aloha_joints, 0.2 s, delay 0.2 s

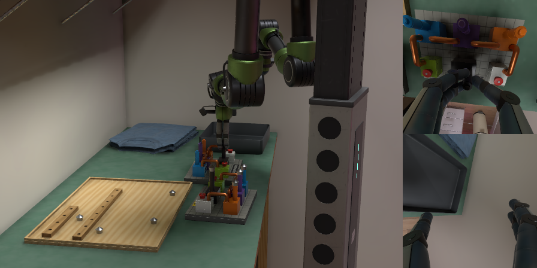R joints 51 -17 131 0 -106 -1, 320 -512 1094, 48 -57 -67, 43 -51 74, 126, tips 0 -75 146, 12 74 147, -12 74 147. L joints -58 1 89 13 -55 159, 302 -165 922, -2 5 -100, 26 -97 -5, 2, tips 0 11 145, 12 -9 147, -12 -8 146. Torso joints 821. Base. Camera -454 1718 1481, 39 -88 -25, -91 -41 0
[-1.008, 0.019, 1.548, 0.225, -0.954, 2.767, 0.02, 0.000, 0.011, 0.145, 0.012, -0.009, 0.147, -0.012, -0.008, 0.146, 0.892, -0.290, 2.279, 0.006, -1.849, -0.019, 1.00, 0.000, -0.075, 0.146, 0.012, 0.074, 0.147, -0.012, 0.074, 0.147, 0.821, 0.000, 0.000, 0.000]

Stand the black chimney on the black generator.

[-1.008, 0.019, 1.544, 0.226, -0.949, 2.766, 0.03, 0.000, 0.013, 0.145, 0.012, -0.011, 0.147, -0.012, -0.010, 0.146, 0.892, -0.290, 2.279, 0.006, -1.848, -0.019, 1.00, 0.000, -0.075, 0.146, 0.012, 0.074, 0.147, -0.012, 0.074, 0.147, 0.821, 0.000, 0.000, 0.000]
